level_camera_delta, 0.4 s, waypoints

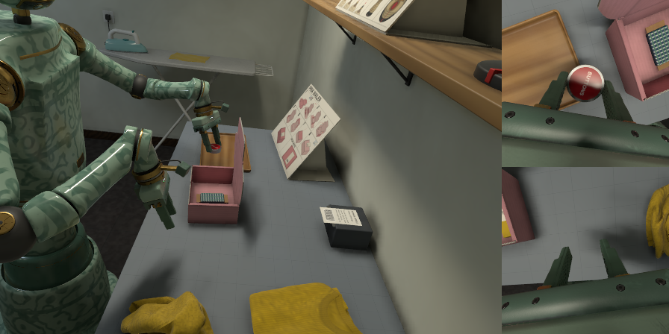R -140 558 691, 34 94 4, 11 0 -99, 44. L -73 589 1165, 33 93 -17, -48 1 -88, 52. Base. Camera 695, 6 49 87, 99 -11 0

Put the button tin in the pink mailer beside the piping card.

R500500500 L484490457500537500490 B500500500
